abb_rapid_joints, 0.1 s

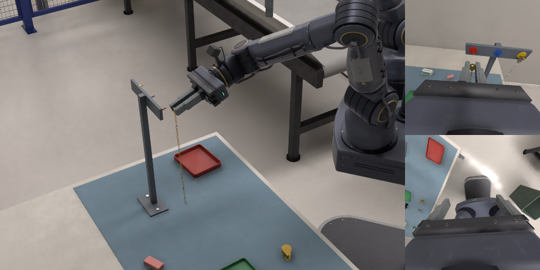R joints -51 32 -1 60 -13 104 49, 372 61 439, 0 0 -100, 0 -100 0, 110. L joints 58 11 50 114 62 -56 -67, 490 495 336, 56 75 -34, 80 -60 0, 12. Torso joints 524. Camera -122 1706 1228, 33 -74 -59, -92 -38 -4
T_ROB_R: MoveAbsJ [-51.0,31.8,-0.7,60.1,-12.6,103.5,49.1], vmax, fine, tool0;
T_ROB_R: g_MoveTo 110.0;
T_ROB_L: MoveAbsJ [57.5,10.7,49.7,113.9,62.1,-56.1,-66.7], vmax, fine, tool0;
T_ROB_L: g_MoveTo 11.6;
Set_torso [524.2];

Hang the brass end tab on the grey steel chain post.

T_ROB_L: MoveAbsJ [57.5,10.6,49.7,113.7,62.5,-55.9,-67.1], vmax, fine, tool0;
T_ROB_L: g_MoveTo 8.7;
